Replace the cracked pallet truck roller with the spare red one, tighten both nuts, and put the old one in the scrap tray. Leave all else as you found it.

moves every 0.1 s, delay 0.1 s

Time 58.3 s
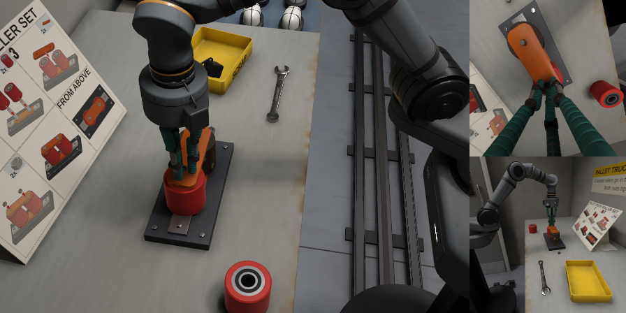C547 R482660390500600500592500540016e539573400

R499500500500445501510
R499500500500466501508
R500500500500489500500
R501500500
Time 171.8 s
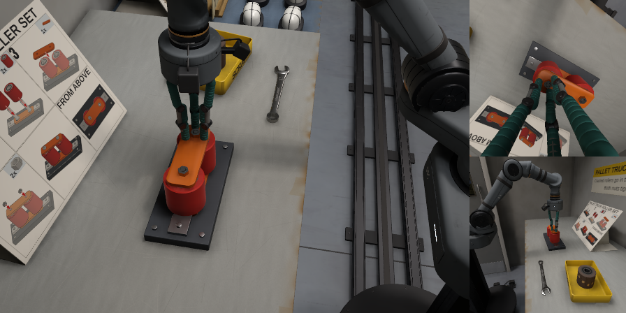C547 R486660414500600500596500473024e544573414

R500500500500442500500
R500500500500442500500
R500500500500446500485
R500500500500467500500
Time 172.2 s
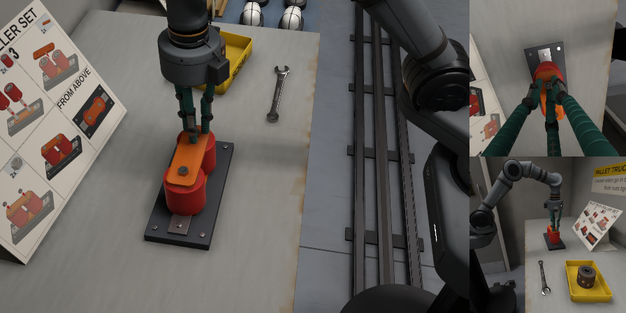C547 R486660414500600499580500561021e544573414

R500500500500489500500
hold
hold
hold
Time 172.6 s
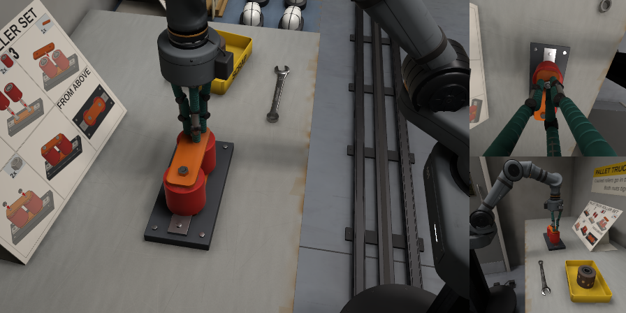C547 R486660414501600499577500564016e544573414

hold
hold
R499500501500525500500
R499500501500550500500
R499500501500557500500
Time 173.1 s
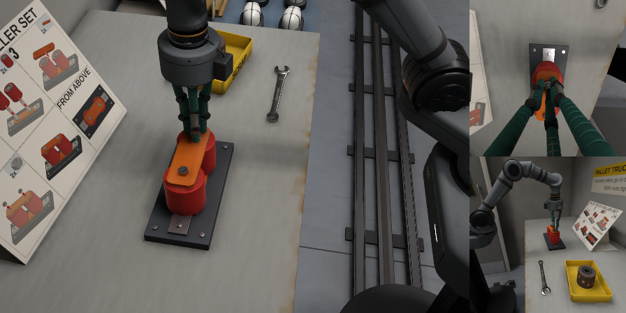C547 R486660414500600499591500541016e544573414

R499500501500558500500
R499500501500559500500e501501501
R499500501500559499500
R499500501500559500500
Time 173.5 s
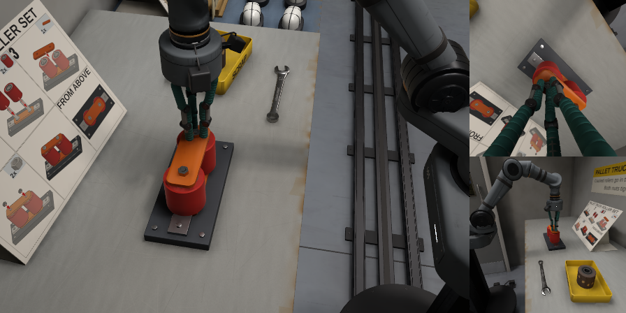C547 R486660414500600500584500446016e544573414

R499500501500559500500
R499500501500559500500
R499500501500559500500
R499500501500559500500e500502501
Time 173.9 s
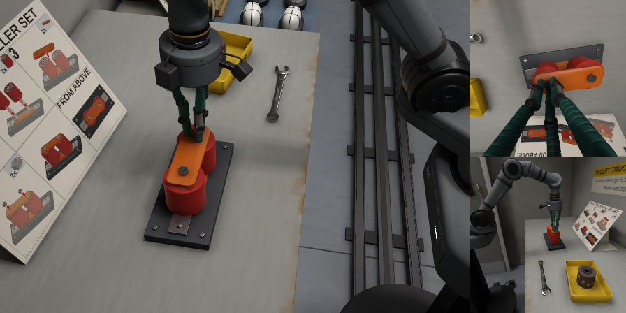C547 R486661414500600500521500402016e544572413

R499500501500559500500
R499500501500558500500
R499500501500558500500
R499500501500559500500
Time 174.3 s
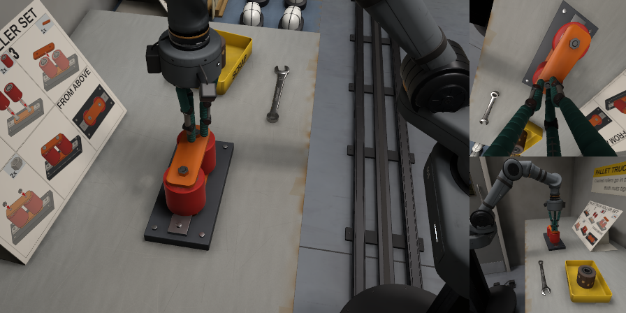C547 R486661414500600500437500422016e544572413

R499500501500559500500
R499500501500559500500
R499500501500559500500
R499500501500558500500e500501501
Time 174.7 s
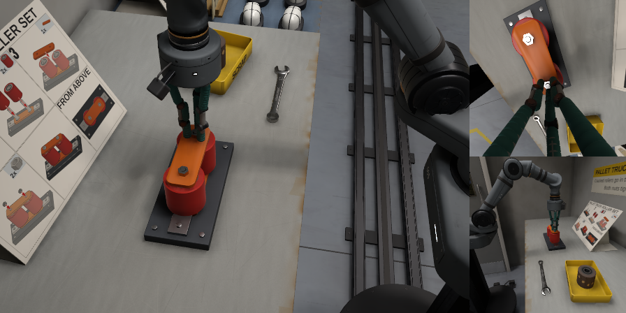C547 R486661414500600500401500513016e544571413

R499500501500558500500
R499500501500559500500
R499500501500559500500
R499500501500558499500
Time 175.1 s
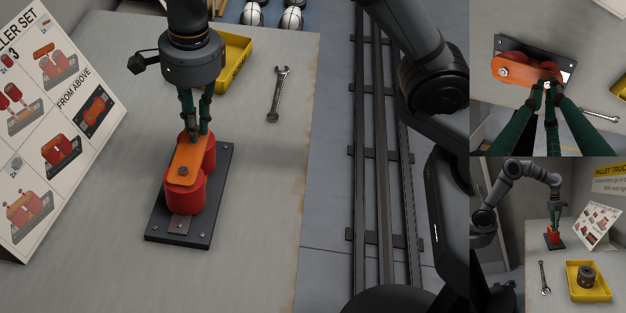C547 R486661414500600500447500585016e544571413

R499500501500555499500
R499500501500535500500
hold
R499500501500504500500
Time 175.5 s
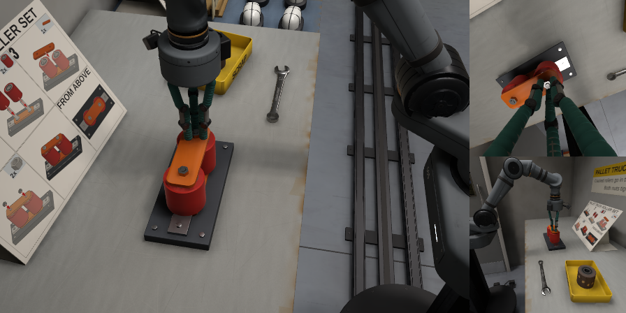C547 R486661414500600500495500600016e543571412

hold
R499500501500502500513
hold
hold
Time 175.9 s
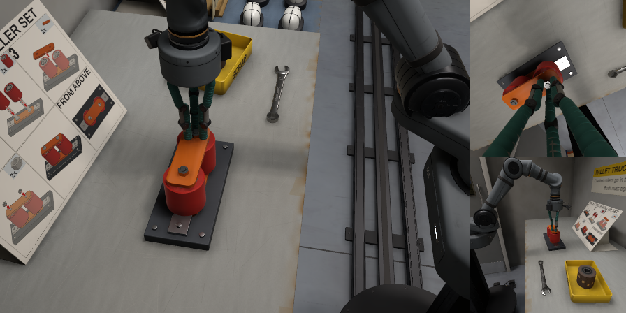C547 R486661414500600500496500600020e543571412

hold
hold
hold
R501499500500500500518
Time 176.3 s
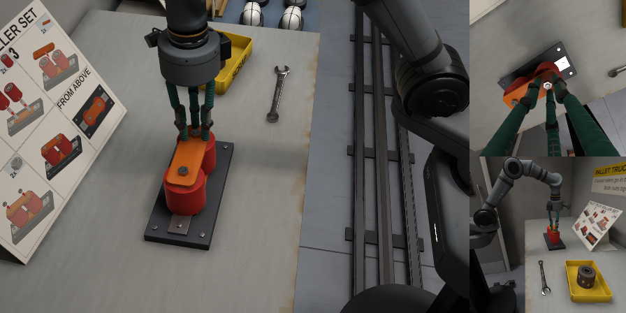C547 R486660414500600500497500600030e543571412

R501490500
R501480501500496500500
R507480509500477500500
R513486518500458500500
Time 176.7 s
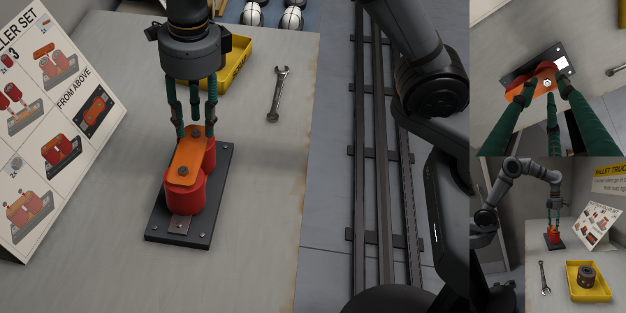C547 R487655415500600500489500599047e546569413

R517495524500450500500e516497515
R518501526500448500500e517498517
R519504526500448500500e516498516
R519505525500449500500
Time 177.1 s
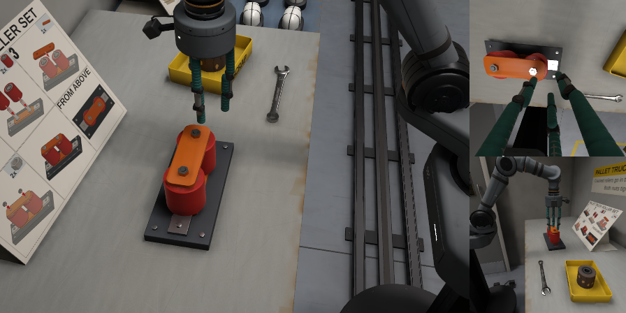C547 R494653425500600500424500565047e553567419

R518506525500449500500
R518507526500448500500
R518509526501448500500
R518509526501449500500
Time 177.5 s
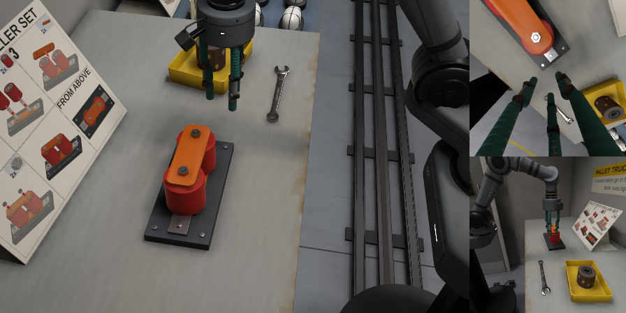C547 R503657438500600501402500481047e559566425

R518509525500449500500
R518510525500448500500
R518511525500448500500
R518511524500449500500
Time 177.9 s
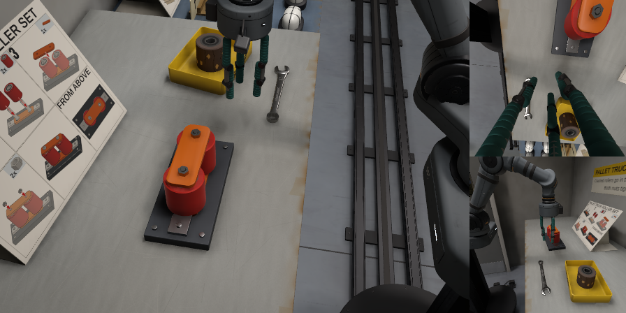C547 R511661449499600500445500416047e565566431

R517511524500449500500
R517511525501448500500
R517513524501448500500e510507515
R517514523500449500500
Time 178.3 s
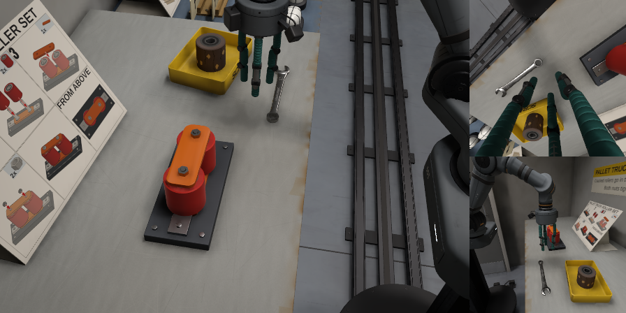C547 R519667460500600500521500402047e569568438

R517514524500449500500
R516515523501449500500
R515518521501450500500
R513518518500453500500
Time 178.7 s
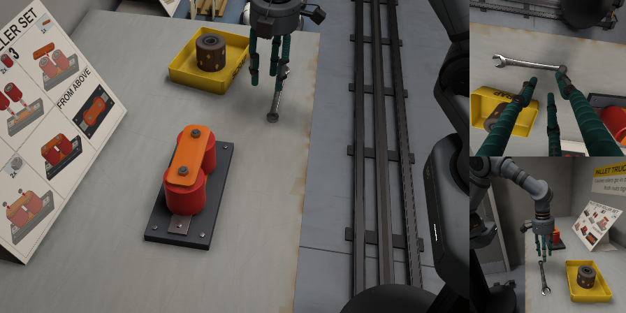C547 R525673469500600500578500438047e572571444

R509515512500465500500
R504511506501478500500
R501506501501489500500
R500502500500496500500
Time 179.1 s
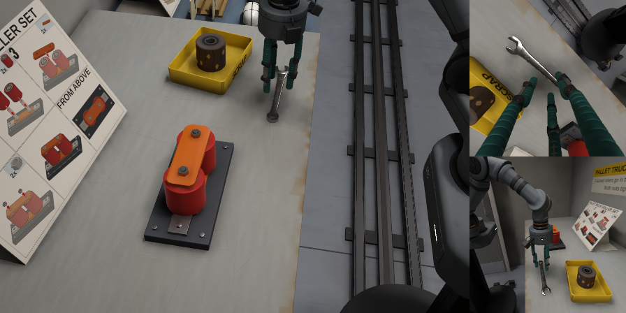C547 R529679474500600499598500480047e572573447

hold
hold
hold
hold
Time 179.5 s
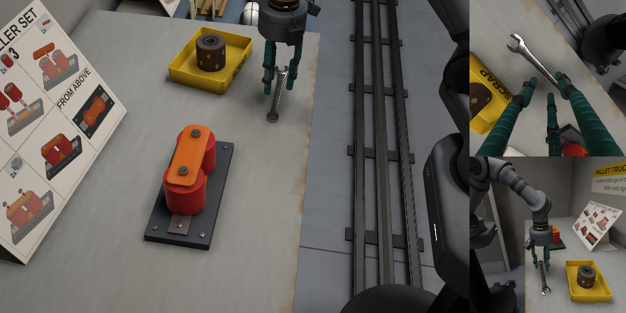C547 R529679474500600499598500482047e572574447

R499506502
R499512504501501500500
R499516504
R499517503
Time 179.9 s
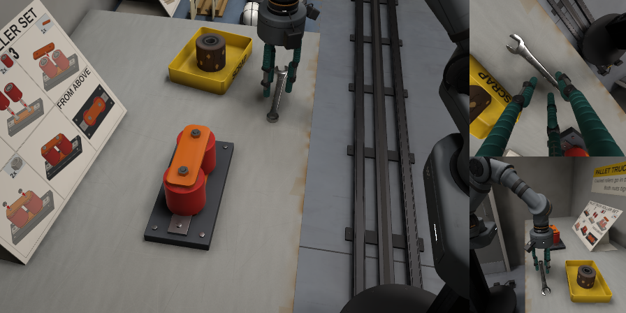C547 R528683475500600500598500481047e570576449

R500514502
R500509501
R500504500
R500501500
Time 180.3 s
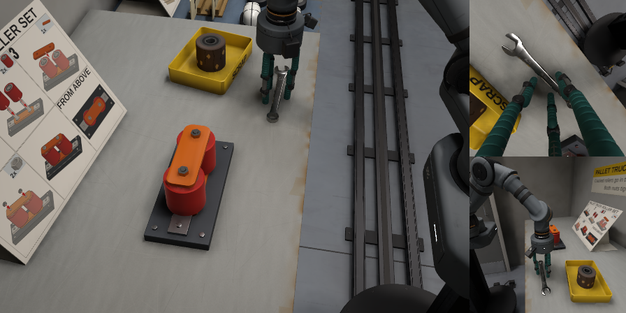C547 R528688475500600500598500481048e568578450

hold
R500500501500500500466
hold
R500500500
hold
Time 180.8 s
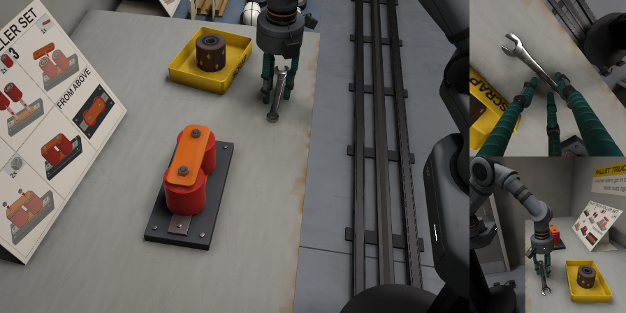C547 R528688476500600500598500481033e568578450

hold
hold
hold
hold
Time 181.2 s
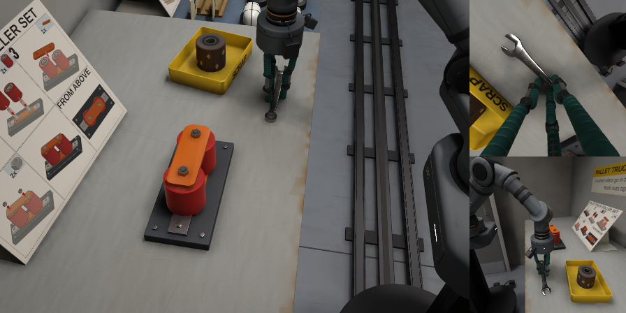C547 R528688476500600500598500481028e568578450

hold
hold
R499488497500497500500
R498476491500494500500
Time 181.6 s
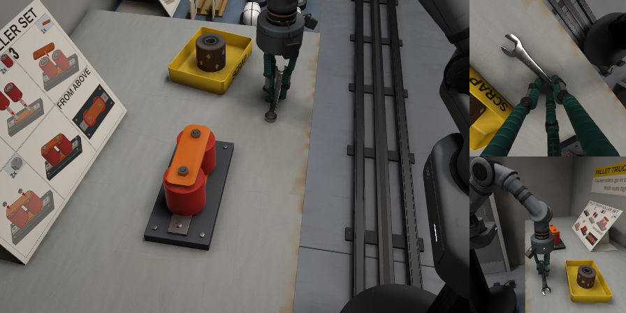C547 R528687475500600500598500481027e569577449

R497470477500489500500
R494468463500484500500
R493471454500482500500
R492475451500482499500
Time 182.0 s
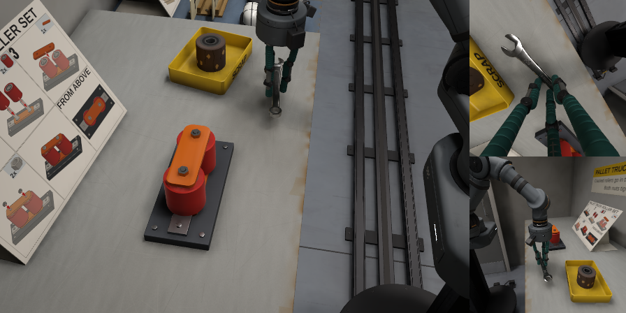C547 R526674464499600501600501501027e573568439

R492478450499482499500
R492481449499482499500e504492477
R491482448499482499500e503494478
R492483448499482500500
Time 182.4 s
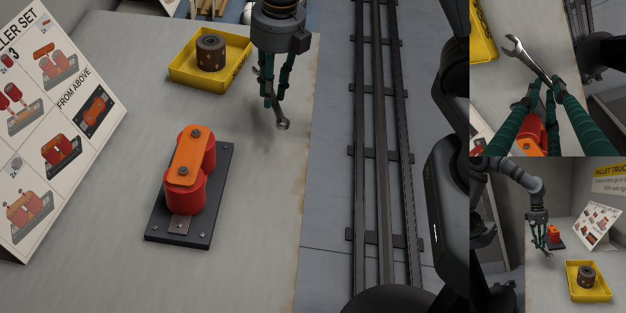C547 R522665441500600501596500528027e575564428

R491485448499482500500
R491486447500482499500
R490486447500482500500
R490487447499482500500
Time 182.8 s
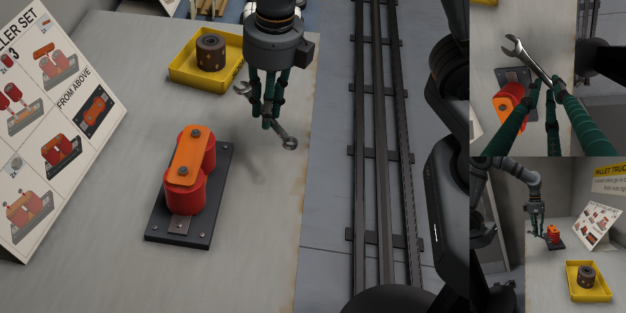C547 R518657415499600501582500557027e574561418

R491489447499482500500
R491491447499482500500
R491493446500482500500
R491496448500482500500
